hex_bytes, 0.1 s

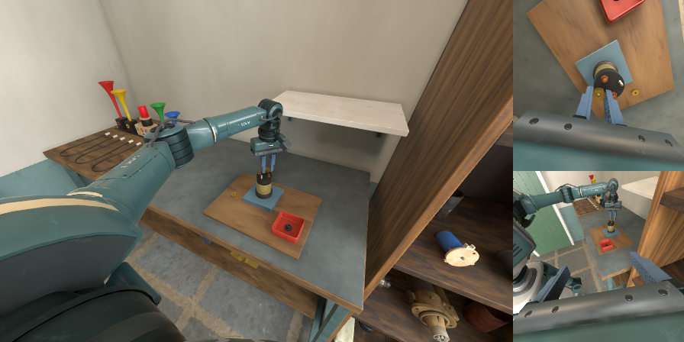R 385 180 82, -67 43 60, 64 -7 76, 110. L 38 400 563, -1 100 0, -94 -1 -35, 21. Base. Head 34 36. Camera 537, 0 59 81, 100 0 0

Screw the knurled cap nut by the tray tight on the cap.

8008008008008008000008008008007FF8009F2FFF800800800800800
